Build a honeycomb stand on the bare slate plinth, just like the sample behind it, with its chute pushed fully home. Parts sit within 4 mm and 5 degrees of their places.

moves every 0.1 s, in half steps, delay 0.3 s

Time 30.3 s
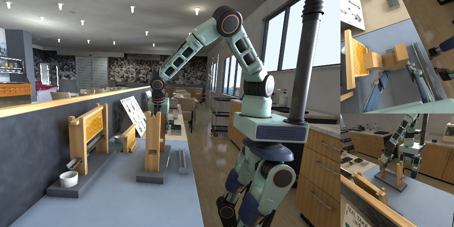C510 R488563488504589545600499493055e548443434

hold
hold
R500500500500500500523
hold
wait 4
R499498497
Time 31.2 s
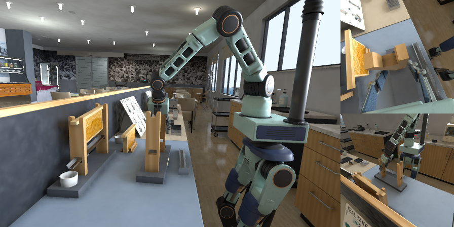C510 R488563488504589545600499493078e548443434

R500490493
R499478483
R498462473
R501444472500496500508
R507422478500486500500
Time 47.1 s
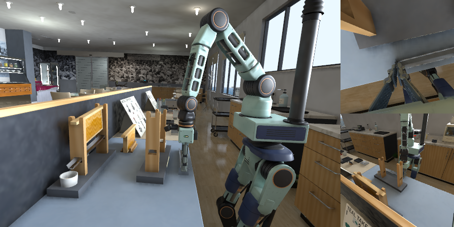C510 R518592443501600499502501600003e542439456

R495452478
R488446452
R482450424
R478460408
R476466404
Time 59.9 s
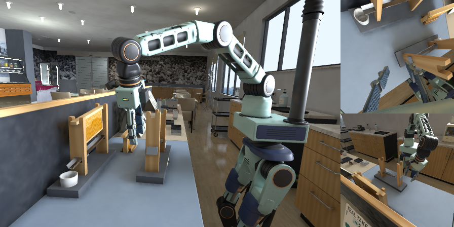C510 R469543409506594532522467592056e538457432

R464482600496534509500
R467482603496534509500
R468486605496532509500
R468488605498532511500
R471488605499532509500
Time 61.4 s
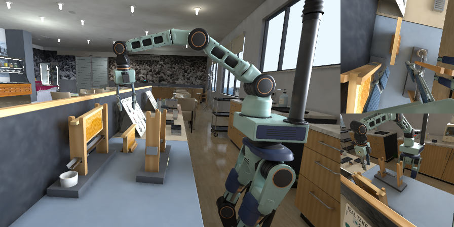C510 R442534498503598518595491531056e527454473

R499580554499532509500
R506582535499528509500
R506574520500522507500
R505554510501514506500
R502538504501506503500
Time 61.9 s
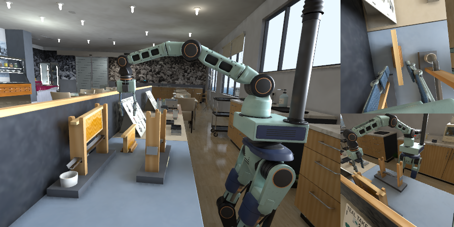C510 R441550514502599516600498504056e523462482

R500520500
R500508500
hold
hold
hold
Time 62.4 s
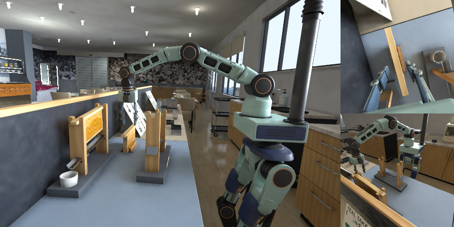C510 R441560516501599516600500498056e522464482

hold
R497512501
R496526502499500502500
R498538503
R501540503
R501536503
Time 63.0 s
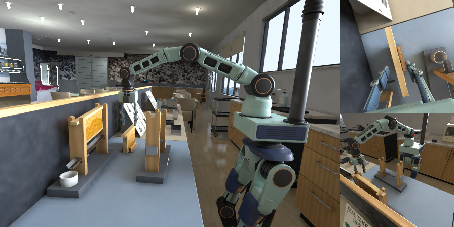C510 R441562516500599516600501498056e521466483

R501526503
R499516502
R500508500
R500502500
hold
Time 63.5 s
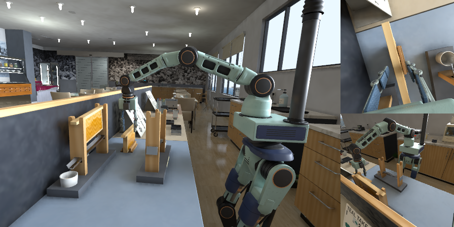C510 R441571516500599515600501498056e520470483

R500500500500500500460
R500500500500500500460
R500500500500500500460
R500500500500500500468
hold
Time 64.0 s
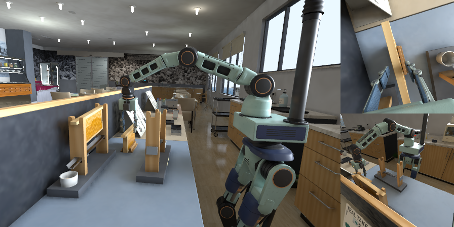C510 R441571516500599515600501498045e520470483

hold
hold
hold
R500490500
R500478500
R500454500
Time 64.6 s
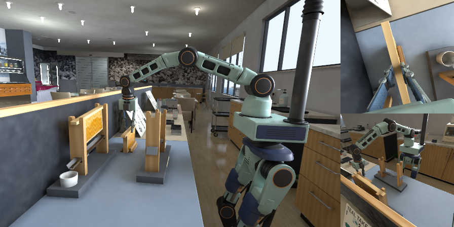C510 R441571516500599515600501498023e520470483

R502436497
R515420481
R529412462497502501500
R537410450
R541416448498502499500
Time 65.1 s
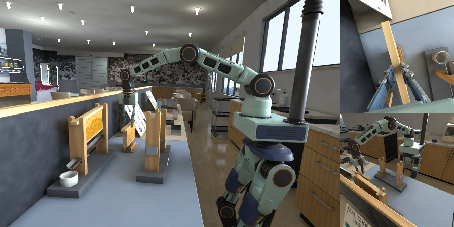C510 R443556514499599515600501498023e523462482

R542420446497502498500
R545420445496502500500
R546420447496502500500
R546420444
R546422444497502498500
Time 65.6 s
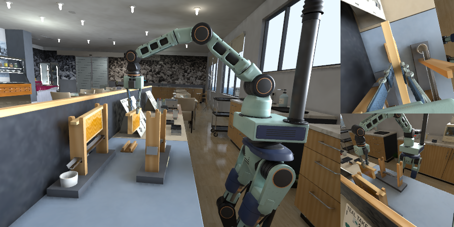C510 R454534499499599512600502496023e536442474

R546422444496502500500
R547422445496502500500
R547424445
R547426442497502498500
R548426440496502500500
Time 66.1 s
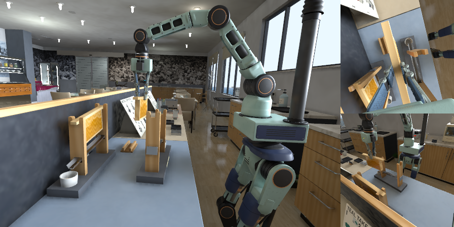C510 R467513484499600508600501494023e552427469

R551430443
R554438442496500500500
R552466445
R546494454
R528514471
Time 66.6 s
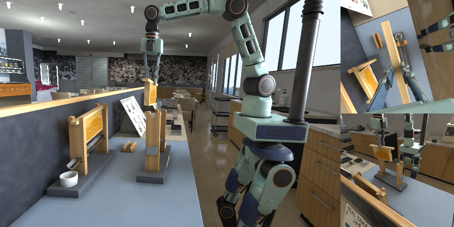C510 R480497469499600506600501493023e568419467

R509520489
R500516500
R499506502
hold
R500498500
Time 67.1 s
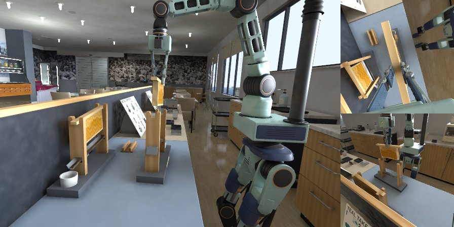C510 R486500463500600505600500493023e573416466

hold
hold
R503496499
hold
hold
R500502500
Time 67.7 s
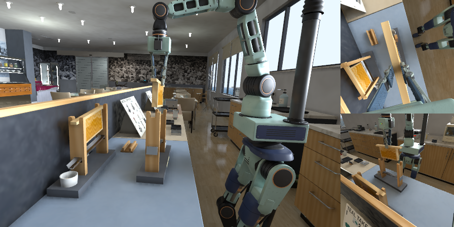C510 R486500463500600505600500493023e573416466

R500512500501500503500
R503528499
R503542499
R500560500
R500574500
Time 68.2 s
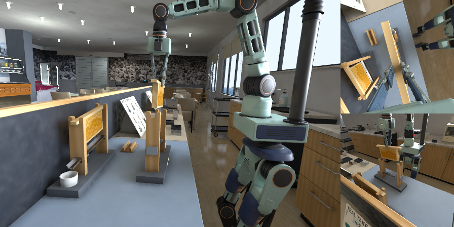C510 R486503463499600505600502493023e573416466

R500574500
R500564500
R502550501
R502536501
R501526498
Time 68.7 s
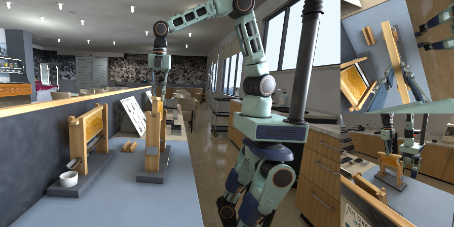C510 R486523462499600505600502493023e568419464

R501520498
R500518500
R500516500
R502514501
R503510499
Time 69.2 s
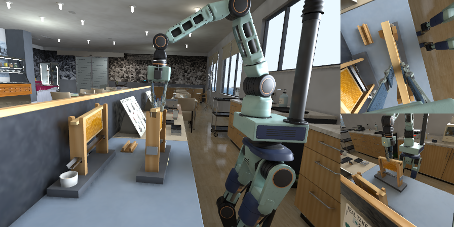C510 R486531462499600505600502493023e565420463

R501508498
R500506500
R500502500
hold
hold
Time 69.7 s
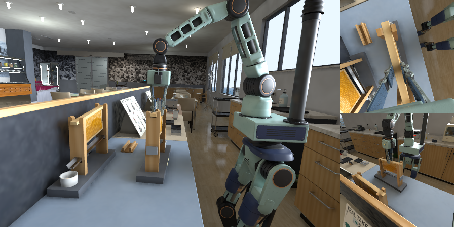C510 R486535462499600505600502493023e563421463

R500500500500500500524
hold
hold
hold
hold
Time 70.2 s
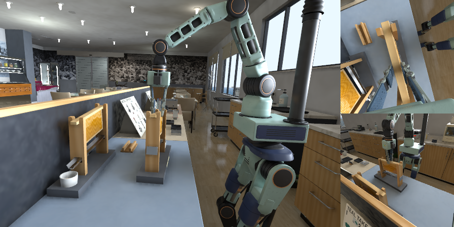C510 R486535463499600505600502493042e563421463

hold
R503494499
R503484499
R501466498
R504446498
R516432494500500500540
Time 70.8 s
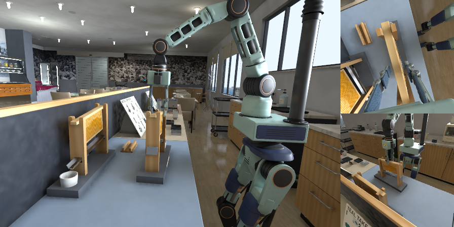C510 R486533462499600505600502493048e564421463

R533428490500500500540
R541438488500500500540
R542454487501500498540
R530474491501500498540
R513490494501500498531
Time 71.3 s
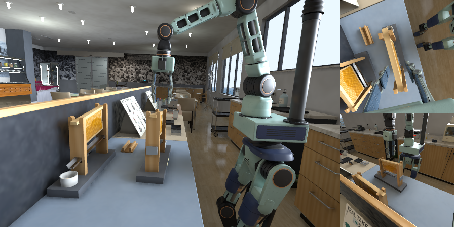C510 R492516460498600505600503493065e576415466

hold
hold
hold
hold
hold
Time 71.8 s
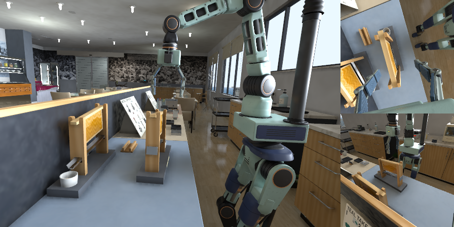C510 R496513459499600506600502493110e580414467

hold
hold
hold
hold
hold
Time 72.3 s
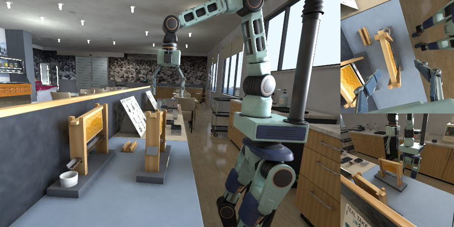C510 R496513459499600506600502493110e579414467

hold
hold
hold
hold
hold
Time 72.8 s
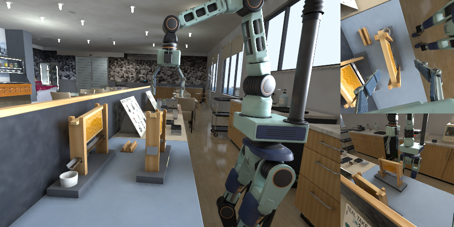C510 R496513459499600506600502493110e579414467

done
